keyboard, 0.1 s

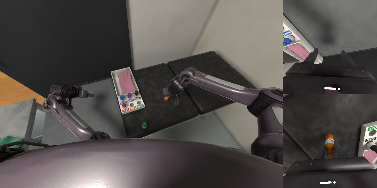R 193 645 383, -4 97 26, -99 0 -15, 31. L -384 605 362, 4 91 42, -100 0 10, 78. Base. Camera 779, 0 85 52, 100 0 0

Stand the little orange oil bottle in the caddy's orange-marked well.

R> a20 s2 q2 x3
